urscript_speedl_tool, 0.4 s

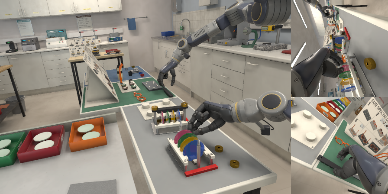R 101 353 1122, 0 100 0, -98 0 -21, 38, tips 15 21 124, 23 74 125, 6 73 125, -10 40 66, -22 39 59. L 134 346 574, -82 56 -9, 20 14 -97, 7, tips 15 -37 124, 24 -58 126, 6 -60 125, -10 -42 60, -21 -40 54. Base. Camera 1274, -3 35 94, 100 8 0

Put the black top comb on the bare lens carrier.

speedl(in_tool([0.000, 0.000, 0.000, 0.00, 0.00, 0.00]), a=5) # right
rq_move(155) # right
set_thumb([0.000, 0.000, 0.000]) # right
set_index([0.000, 0.000, 0.000]) # right
set_middle([0.000, 0.000, 0.000]) # right
set_ring([0.000, 0.000, 0.000]) # right
set_little([0.000, 0.000, 0.000]) # right
speedl(in_tool([0.001, -0.003, -0.024, 0.00, 0.00, 0.00]), a=5) # left
rq_move(232) # left
set_thumb([0.000, 0.000, 0.000]) # left
set_index([0.000, -0.002, 0.000]) # left
set_middle([0.000, -0.003, 0.000]) # left
set_ring([0.000, 0.000, 0.000]) # left
set_little([0.000, 0.000, 0.000]) # left
set_base([0.000, 0.000, 0.000])
